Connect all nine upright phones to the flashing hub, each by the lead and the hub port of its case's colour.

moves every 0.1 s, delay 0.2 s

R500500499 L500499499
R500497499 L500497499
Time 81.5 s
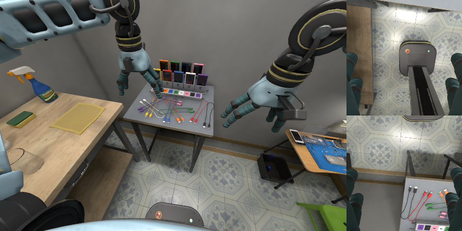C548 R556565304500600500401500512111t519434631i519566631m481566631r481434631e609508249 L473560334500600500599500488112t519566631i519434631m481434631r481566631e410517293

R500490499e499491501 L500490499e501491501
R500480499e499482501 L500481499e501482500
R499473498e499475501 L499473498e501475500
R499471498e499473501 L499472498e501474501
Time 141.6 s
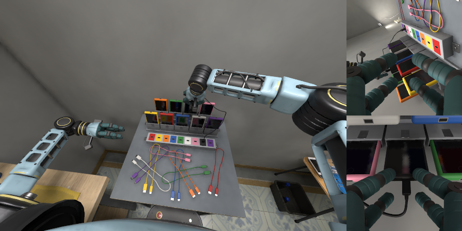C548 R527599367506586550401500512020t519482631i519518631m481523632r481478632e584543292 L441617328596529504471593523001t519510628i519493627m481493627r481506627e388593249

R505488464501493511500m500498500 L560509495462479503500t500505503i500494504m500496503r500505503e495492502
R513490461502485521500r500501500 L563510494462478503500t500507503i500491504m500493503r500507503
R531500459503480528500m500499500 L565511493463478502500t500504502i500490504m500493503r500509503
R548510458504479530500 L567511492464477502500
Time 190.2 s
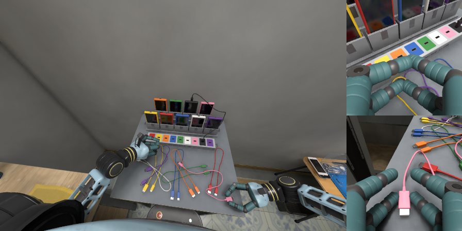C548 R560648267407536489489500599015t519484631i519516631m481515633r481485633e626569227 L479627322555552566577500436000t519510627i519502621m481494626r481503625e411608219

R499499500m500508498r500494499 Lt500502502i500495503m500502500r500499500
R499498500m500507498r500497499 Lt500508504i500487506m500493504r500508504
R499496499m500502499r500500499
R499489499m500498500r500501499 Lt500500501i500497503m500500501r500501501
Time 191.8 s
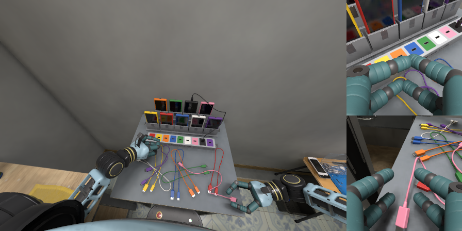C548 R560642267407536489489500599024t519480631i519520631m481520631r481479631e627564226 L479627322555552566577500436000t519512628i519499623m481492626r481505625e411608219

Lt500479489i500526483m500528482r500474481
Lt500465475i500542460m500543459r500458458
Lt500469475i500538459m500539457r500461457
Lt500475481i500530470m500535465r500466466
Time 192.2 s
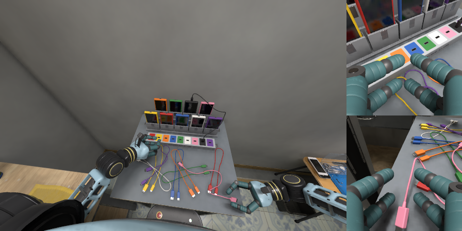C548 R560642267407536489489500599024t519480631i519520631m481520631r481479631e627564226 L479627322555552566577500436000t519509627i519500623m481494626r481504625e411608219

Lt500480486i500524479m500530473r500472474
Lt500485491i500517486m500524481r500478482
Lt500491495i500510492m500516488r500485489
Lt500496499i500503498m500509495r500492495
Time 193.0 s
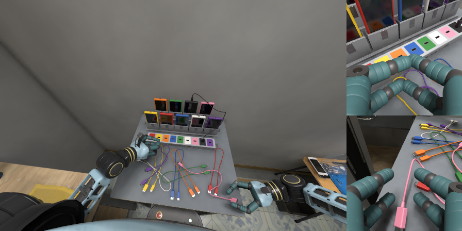C548 R560642267407536489489500599024t519480631i519520631m481520631r481479631e627564226 L479627322555552566577500436000t519512628i519499623m481492626r481505625e411608219

Lt500477487i500528480m500529479r500472479
Lt500464474i500543459m500543457r500458457
Lt500470476i500537460m500539457r500462457
Lt500476482i500529471m500534466r500467467
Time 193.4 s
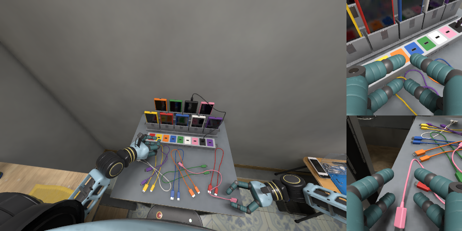C548 R560642267407536489489500599024t519480631i519520631m481520631r481479631e627564226 L479627322555552566577500436000t519509627i519500623m481494626r481504625e411608219

Lt500481487i500523480m500529475r500472476
Lt500486492i500516487m500523483r500479483
Lt500491496i500509493m500516490r500486490
Lt500497499i500501498m500508495r500493496
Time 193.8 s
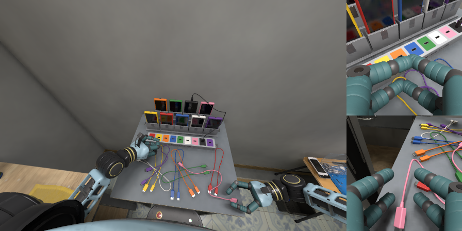C548 R560642267407536489489500599024t519480631i519520631m481520631r481479631e627564226 L479627322555552566577500436000t519510627i519502621m481494625r481503624e411608219

Lt500503502i500494503m500499501r500501501
Lt500508504i500488506m500493504r500507504
Li500489506r500507504
Lt500494497i500507497m500509495r500491495
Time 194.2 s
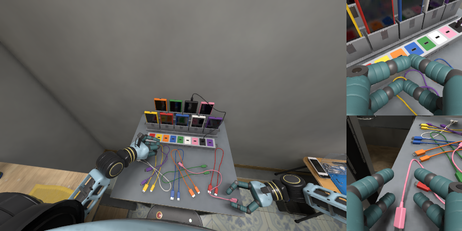C548 R560642267407536489489500599024t519480631i519520631m481520631r481479631e627564226 L479627322555552566577500436000t519512628i519499622m481492626r481505625e411608219

Lt500474485i500531477m500532475r500469475
Lt500463471i500543454m500544452r500457453
Lt500472478i500535463m500538459r500463460
Lt500477483i500528473m500533468r500468469
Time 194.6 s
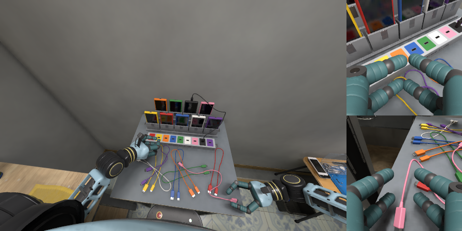C548 R560642267407536489489500599024t519480631i519520631m481520631r481479631e627564226 L479627322555552566577500436000t519509627i519501622m481494626r481504624e411608219

Lt500482489i500521482m500528477r500474478
Lt500487493i500515489m500521484r500480485
Lt500493497i500508495m500514491r500487492
Lt500499500i500499500m500507497r500495498
Lt500504503i500492505m500498502r500503503
Lt500507504i500488506m500493504r500508504
Lm500494503
Lt500488494i500514491m500518489r500484490
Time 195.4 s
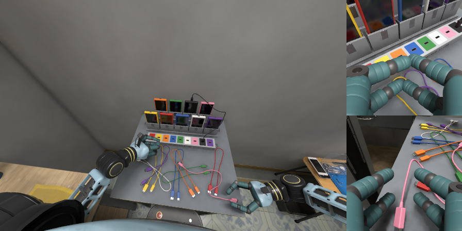C548 R560642267407536489489500599024t519480631i519520631m481520631r481479631e627564226 L479627322555552566577500436000t519513629i519498623m481491627r481505626e411608219

Lt500471481i500536470m500538468r500463469
Lt500465472i500542455m500544453r500457454
Lt500474479i500532467m500538462r500463462
Lt500478485i500525477m500533471r500469471
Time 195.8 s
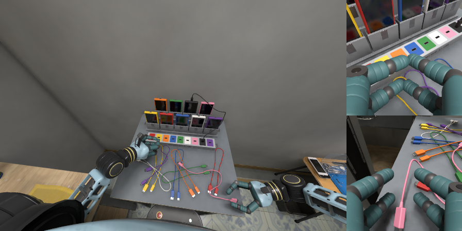C548 R560642267407536489489500599024t519480631i519520631m481520631r481479631e627564226 L479627322555552566577500436000t519509627i519501622m481494626r481503625e411608219

Lt500484490i500519485m500527479r500475480
Lt500489494i500512491m500520486r500482486
Lt500495498i500504497m500512493r500490493
Lt500501502i500496502m500503499r500498499
Lt500507504i500488506m500494503r500506503
Lt500507504i500488507m500493504r500507504
Lt500501501i500496503m500499501r500501501
Lt500481489i500523485m500525483r500476484
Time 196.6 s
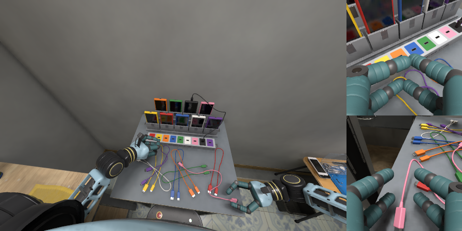C548 R560642267407536489489500599024t519480631i519520631m481520631r481479631e627564226 L479627322555552566577500436002t519514630i519496624m481491627r481506626e411608219

Lt500466476i500541462m500542460r500460461
Lt500467474i500540458m500540455r500461456
Lt500474482i500531470m500535465r500466466
Lt500479487i500525479m500530474r500472475
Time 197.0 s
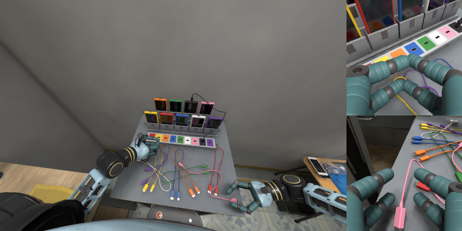C548 R560642267407536489489500599024t519480631i519520631m481520631r481479631e627564226 L479627322555552566577500436000t519509627i519501622m481494626r481503625e411608219

Lt500484491i500518486m500524481r500478482
Lt500490495i500511492m500517488r500485489
Lt500496499i500504498m500509495r500493496
Lt500502502i500495503m500501500r500501501
Lt500508504i500488506m500493504r500508505
Lr500507504
Lt500501500i500498501m500500501r500501500
Lt500480489i500524484m500526483r500475483
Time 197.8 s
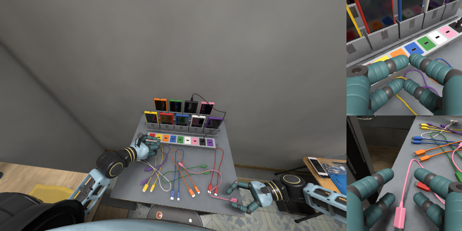C548 R560642267407536489489500599024t519480631i519520631m481520631r481479631e627564226 L479627322555552566577500436007t519516631i519493627m481489629r481509628e411608219

Lt500466476i500541462m500542460r500459461
Lt500467474i500539458m500540455r500461456
Lt500474481i500532469m500536463r500466465
Lt500479486i500525478m500531472r500471474
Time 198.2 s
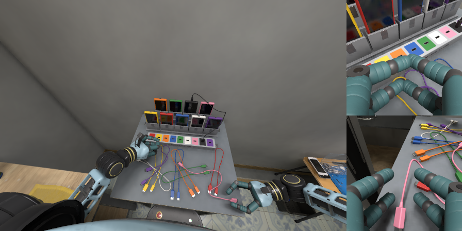C548 R560642267407536489489500599024t519480631i519520631m481520631r481479631e627564226 L479627322555552566577500436000t519510627i519502622m481494626r481503624e411608219

Lt500484490i500519485m500525480r500478482
Lt500489494i500512491m500517487r500485489
Lt500495498i500504497m500510493r500492495
Lt500501501i500495502m500502499r500500501
Lt500508504i500487506m500493504r500508505
hold
Lt500499500i500500501m500502499r500499499
Lt500479488i500526482m500528481r500474481
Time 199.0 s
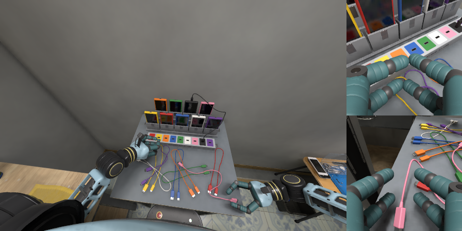C548 R560642267407536489489500599024t519480631i519520631m481520631r481479631e627564226 L479627322555552566577500436007t519516631i519493626m481489628r481508627e411608219

Lt500465475i500542460m500543458r500459459
Lt500469476i500538460m500539457r500462458
Lt500475481i500530470m500535465r500466466
Lt500480486i500524479m500530473r500472475
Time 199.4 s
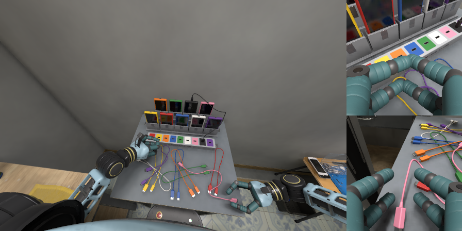C548 R560642267407536489489500599024t519480631i519520631m481520631r481479631e627564226 L479627322555552566577500436000t519510627i519502621m481494626r481503624e411608219

Lt500485491i500517486m500524481r500479483
Lt500491496i500510493m500517489r500486490
Lt500497499i500502498m500509495r500493496
Lt500503502i500494503m500501500r500501501
Lt500508504i500488506m500493504r500508505
Li500489506
Lt500495498i500504498m500507496r500494497
Lt500476486i500529479m500531477r500470477
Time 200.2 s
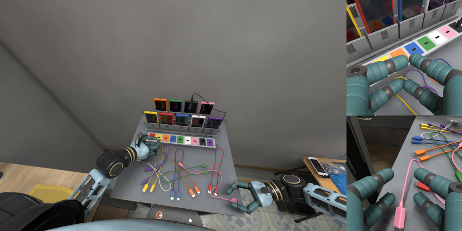C548 R560642267407536489489500599024t519480631i519520631m481520631r481479631e627564226 L479627322555552566577500436007t519517631i519493626m481489629r481509628e411608219

Lt500464472i500543456m500543454r500457454
Lt500471476i500536461m500539457r500462457
Lt500476483i500529473m500534468r500467468
Lt500481488i500522481m500528476r500473476
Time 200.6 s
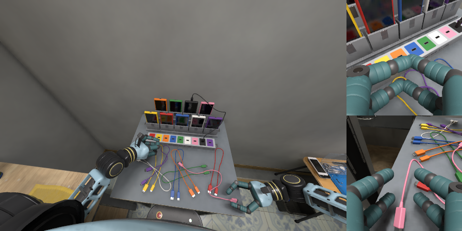C548 R560642267407536489489500599024t519480631i519520631m481520631r481479631e627564226 L479627322555552566577500436000t519510627i519502621m481494626r481503624e411608219

Lt500486493i500515488m500522484r500479484
Lt500492496i500508494m500515490r500486490
Lt500498499i500500499m500507496r500494496
Lt500504503i500493504m500499502r500502502
Lt500508504i500488506m500493504r500507504
Li500489506
Lt500488494i500513492m500517490r500483490
Lt500470481i500536470m500538468r500463469
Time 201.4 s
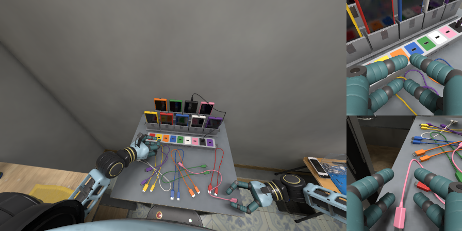C548 R560642267407536489489500599024t519480631i519520631m481520631r481479631e627564226 L479627322555552566577500436008t519517631i519492626m481489629r481509627e411608219

Lt500464472i500542455m500543453r500458454
Lt500473479i500533466m500538460r500463461
Lt500478485i500526476m500533469r500469471
Lt500483490i500520484m500528477r500475479
Lt500489494i500513490m500521485r500482486
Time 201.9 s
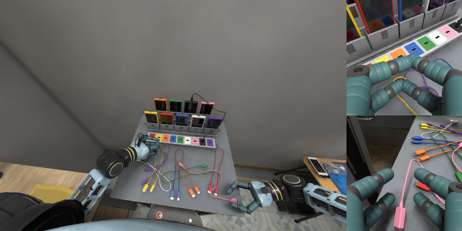C548 R560642267407536489489500599024t519480631i519520631m481520631r481479631e627564226 L479627322555552566577500436000t519511627i519501621m481493626r481504625e411608219

Lt500495498i500506496m500513492r500489493
Lt500501501i500498501m500505497r500498498
Lt500506503i500490505m500496502r500506503
Lt500507504i500488506m500493503r500508504
Lm500494503
Lt500487494i500516491m500518490r500482490
Lt500470480i500537469m500539468r500462468
Lt500464471i500543455m500544453r500457453
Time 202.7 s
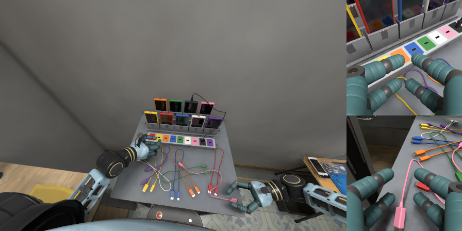C548 R560642267407536489489500599024t519480631i519520631m481520631r481479631e627564226 L479627322555552566577500436010t519517631i519491627m481488629r481510628e411608219

Lt500474479i500532467m500538461r500463462
Lt500478485i500525477m500533470r500469471
Lt500484490i500519484m500527478r500475479
Lt500489494i500512491m500520485r500482486
Lt500495498i500504497m500512492r500490493
Lt500501501i500496502m500504498r500498499
Lt500507504i500488506m500495503r500507504
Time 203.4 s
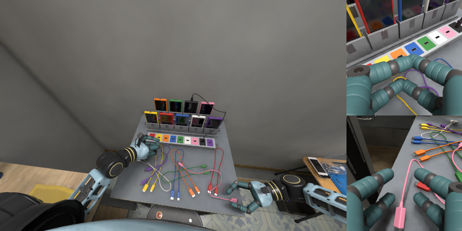C548 R560642267407536489489500599024t519480631i519520631m481520631r481479631e627564226 L479627322555552566577500436000t519511627i519501621m481493626r481504625e411608219

Lt500507504i500488506m500493504r500507504
Lt500504502i500492505m500494503r500506503
Lt500483492i500520489m500521487r500480487
Lt500468479i500539467m500540465r500461465
Lt500465473i500542455m500544453r500457454
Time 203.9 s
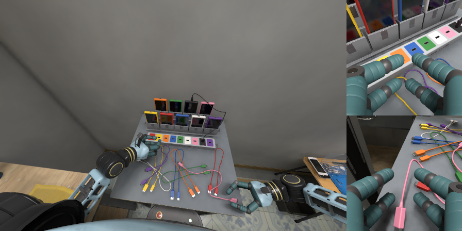C548 R560642267407536489489500599024t519480631i519520631m481520631r481479631e627564226 L479627322555552566577500436009t519517631i519491627m481488629r481510628e411608219

Lt500473479i500534465m500538461r500463462
Lt500477484i500527475m500533470r500469471
Lt500482489i500521483m500527478r500475479
Lt500488493i500514489m500521485r500481486
Lt500494497i500506495m500513492r500489493
Lt500500501i500498501m500504498r500497499
Lt500506503i500490505m500496502r500506503
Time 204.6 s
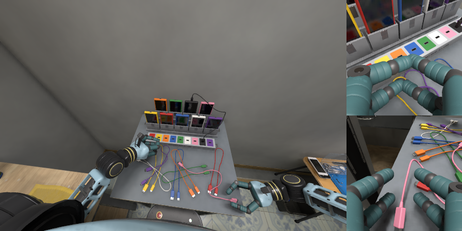C548 R560642267407536489489500599024t519480631i519520631m481520631r481479631e627564226 L479627322555552566577500436000t519511628i519501622m481493626r481504625e411608219

Lt500507504i500488506m500493504r500508504
Li500490505m500494503
Lt500486493i500518489m500520488r500480488
Lt500469478i500538466m500540464r500461465
Lt500465471i500543454m500544452r500457453
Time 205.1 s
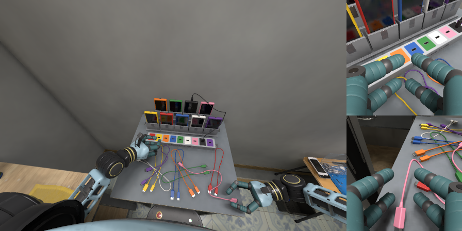C548 R560642267407536489489500599024t519480631i519520631m481520631r481479631e627564226 L479627322555552566577500436010t519517631i519491627m481488629r481510628e411608219

Lt500473479i500533466m500538460r500463461
Lt500478485i500526477m500533470r500469471
Lt500483490i500519484m500527478r500475479
Lt500489494i500513491m500521485r500481486
Lt500494498i500505497m500513492r500489493
Lt500500501i500497501m500504497r500497498
Lt500506504i500489506m500496503r500506503
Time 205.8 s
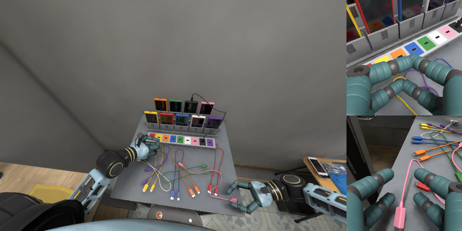C548 R560642267407536489489500599024t519480631i519520631m481520631r481479631e627564226 L479627322555552566577500436000t519511627i519502621m481493626r481504625e411608219

Lt500507504i500488506m500493503r500508504
hold
Lt500488494i500514492m500516491r500484491
Lt500471481i500536471m500537470r500463470
Lt500464472i500543455m500544453r500456453
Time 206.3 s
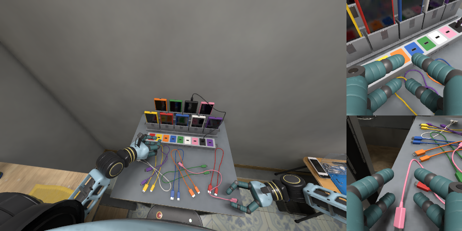C548 R560642267407536489489500599024t519480631i519520631m481520631r481479631e627564226 L479627322555552566577500436010t519517631i519491627m481488629r481510628e411608219

Lt500473479i500533465m500539460r500463460
Lt500477484i500526475m500534469r500468469
Lt500483489i500520483m500528477r500474478
Lt500488494i500513490m500521485r500481485
Lt500494498i500506496m500514492r500488492
Lt500500501i500498501m500505498r500496498
Lt500506503i500490505m500496502r500505502
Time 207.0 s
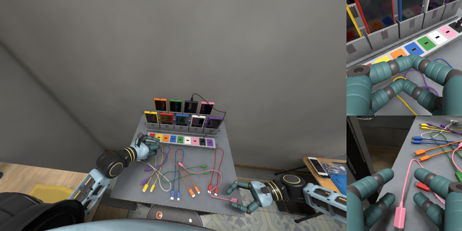C548 R560642267407536489489500599024t519480631i519520631m481520631r481479631e627564226 L479627322555552566577500436000t519511628i519501622m481493626r481504625e411608219

Lt500507503i500488506m500493503r500507503
Lm500494503r500506503
Lt500487494i500515491m500518490r500483490
Lt500470481i500536469m500538468r500463468
Lt500464472i500543455m500544453r500457454
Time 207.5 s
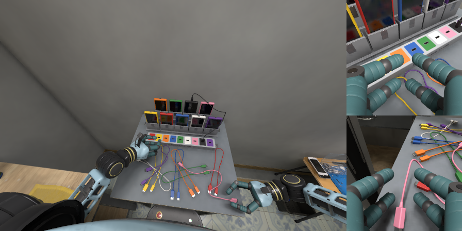C548 R560642267407536489489500599024t519480631i519520631m481520631r481479631e627564226 L479627322555552566577500436006t519515630i519493626m481490628r481507627e411608219

Lt500473478i500533465m500539459r500462460
Lt500477484i500527475m500534468r500468469
Lt500482489i500521483m500529476r500474478
Lt500488493i500514489m500522484r500480485
Lt500493497i500507495m500514490r500488491
Lt500499501i500499501m500506497r500496498
Lt500505504i500491505m500497502r500504503
Lt500507504i500488507m500493504r500508505
Lm500494503r500507503
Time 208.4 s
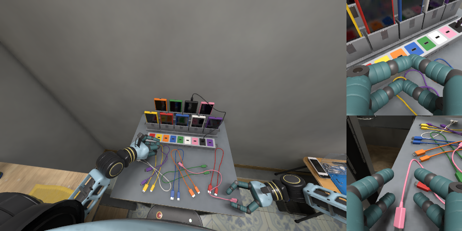C548 R560642267407536489489500599024t519480631i519520631m481520631r481479631e627564226 L479627322555552566577500436000t519511628i519500622m481493626r481504625e411608219

Lt500487493i500515491m500518489r500483489
Lt500470480i500536468m500538467r500462467
Lt500465472i500542454m500544453r500457454
Lt500473479i500533465m500538461r500463462
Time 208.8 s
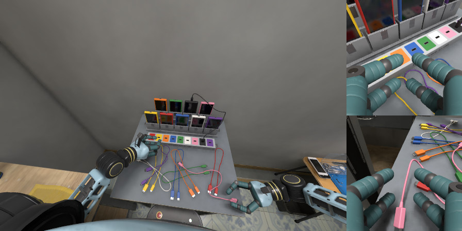C548 R560642267407536489489500599024t519480631i519520631m481520631r481479631e627564226 L479627322555552566577500436000t519510628i519498624m481493627r481505625e411608219

Lt500478485i500526476m500533470r500469471
Lt500483490i500520484m500527478r500475479
Lt500489494i500513490m500520485r500481486
Lt500495498i500506496m500513492r500489493
Lt500501501i500498501m500504498r500497498
Lt500506504i500490506m500496503r500506503
Lt500507504i500488506m500493503r500508504
Li500490505m500494503
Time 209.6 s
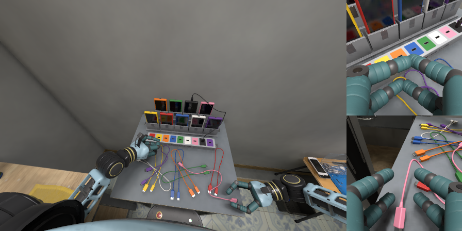C548 R560642267407536489489500599024t519480631i519520631m481520631r481479631e627564226 L479627322555552566577500436000t519511628i519500622m481493626r481504625e411608219

Lt500487493i500516490m500518489r500482489
Lt500470480i500537469m500539468r500462468
Lt500465472i500543455m500544453r500457453
Lt500473479i500533466m500538460r500463461
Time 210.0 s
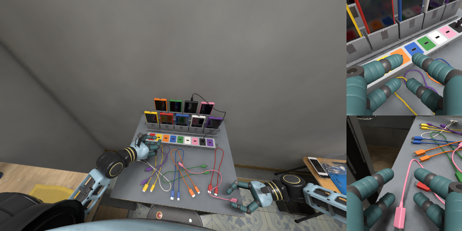C548 R560642267407536489489500599024t519480631i519520631m481520631r481479631e627564226 L479627322555552566577500436000t519510628i519498624m481493626r481505626e411608219

Lt500478485i500526476m500534469r500468470
Lt500483489i500520483m500528477r500474478
Lt500488494i500513490m500521485r500481486
Lt500494497i500506496m500514491r500488492
Lt500500501i500498501m500505497r500497498
Lt500506503i500490505m500496502r500505502
Lt500507504i500488506m500493503r500508504
Lt500504502i500492504m500497502r500504502
